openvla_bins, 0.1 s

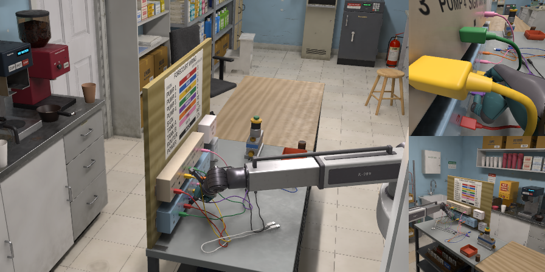R -50 247 1863, -61 67 42, 34 -26 90, 0, tips 14 36 104, 19 59 104, 7 33 70, -8 28 63, -17 31 56. Base. Camera 1028, 2 -92 -40

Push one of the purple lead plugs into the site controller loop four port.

126 128 128 129 129 134 0 128 128 128 128 128 128 128 128 128 128 128 128 128 128 128 128 128 128
